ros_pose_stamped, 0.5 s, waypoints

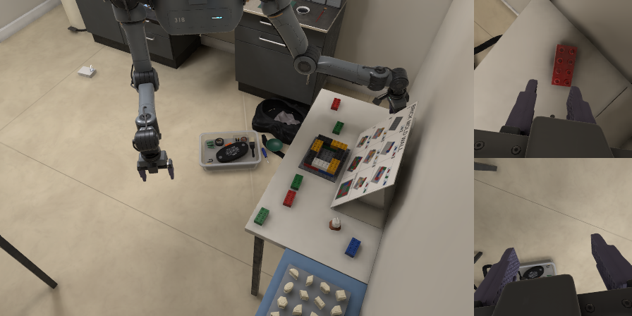R 469 -206 77, 0 0 -100, 0 -100 0, 94. L 236 807 73, 0 27 -96, 100 -1 0, 40. Base. Camera 1285 37 1193, -62 5 -79, 9 100 -1
right_pose: {position: {x: 0.4687, y: -0.2057, z: 0.0772}, orientation: {x: -1.000, y: 0.000, z: 0.000, w: 0.000}}
right_gripper: {position: 0.0940}
left_pose: {position: {x: 0.2360, y: 0.8068, z: 0.0733}, orientation: {x: -0.702, y: -0.699, z: -0.097, w: 0.095}}
left_gripper: {position: 0.0403}
base: {forward: 0.0000, left: 0.0000, turn_left: 0.000}

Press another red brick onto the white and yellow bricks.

right_pose: {position: {x: 0.4689, y: -0.2058, z: 0.0772}, orientation: {x: -1.000, y: 0.000, z: 0.000, w: 0.000}}
left_pose: {position: {x: 0.2519, y: 0.8380, z: 0.0726}, orientation: {x: -0.689, y: -0.709, z: -0.105, w: 0.107}}
base: {forward: 0.0001, left: -0.0001, turn_left: 0.000}
